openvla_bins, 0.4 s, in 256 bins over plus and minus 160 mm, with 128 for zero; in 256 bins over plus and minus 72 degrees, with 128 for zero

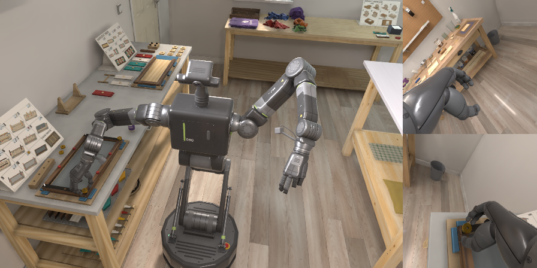R -538 253 1377, 3 80 59, -71 44 -56, 35, tips 15 22 124, 23 72 125, 6 72 125, -10 40 66, -22 39 60. L 323 192 1136, -2 79 62, 48 -54 70, 46, tips 15 -16 124, 24 -77 125, 6 -77 125, -10 -40 66, -22 -39 60. Base. Camera 1119, 1 -79 -62

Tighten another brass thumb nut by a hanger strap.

128 128 128 126 68 84 87 129 128 128 128 129 128 128 130 128 128 128 128 128 128 128 128 128 128 128 128 128 122 128 128 128 128 128 128 128 128 128 128 128 128 128 128 128 128 128 128
